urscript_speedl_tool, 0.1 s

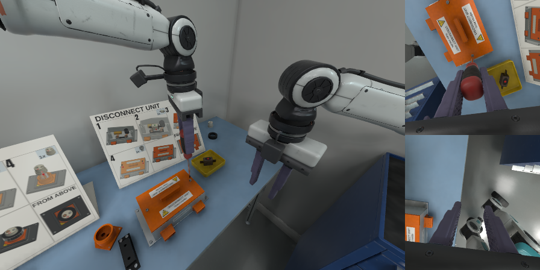R 159 312 217, 0 100 0, 64 0 -76, 42. L -44 253 313, 2 100 1, -40 0 91, 29. Base. Camera 1339, 0 57 82, 100 0 0

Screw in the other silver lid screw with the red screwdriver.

speedl(in_tool([0.000, 0.000, 0.000, 0.00, 0.00, 0.00]), a=5) # right
rq_move(171) # right
speedl(in_tool([-0.002, 0.004, 0.037, 0.00, 0.00, 0.00]), a=5) # left
rq_move(255) # left
set_base([0.000, 0.000, 0.00])
